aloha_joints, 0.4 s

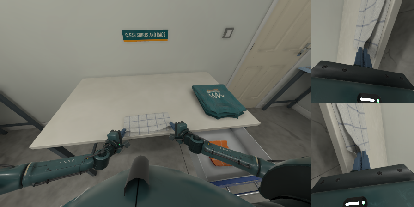R joints 15 46 -58 107 -27 -33 -5, 485 -160 833, 86 29 -42, 44 0 90, 2. L joints 44 47 -96 108 -33 -50 21, 474 136 832, 87 -27 -42, -44 -1 -90, 2. Torso joints 447. Base. Head -7 43. Camera 112 -10 1380, 73 -9 -68, -12 -99 0
[0.770, 0.826, -1.682, 1.889, -0.579, -0.881, 0.364, 0.02, 0.268, 0.807, -1.007, 1.866, -0.477, -0.584, -0.091, 0.02, 0.447, 0.000, 0.000, 0.000, -0.120, 0.749]

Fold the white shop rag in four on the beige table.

[0.729, 0.816, -1.682, 1.883, -0.646, -0.907, 0.392, 0.00, 0.200, 0.786, -0.965, 1.847, -0.596, -0.551, -0.036, 0.00, 0.447, 0.000, 0.000, 0.000, -0.121, 0.749]
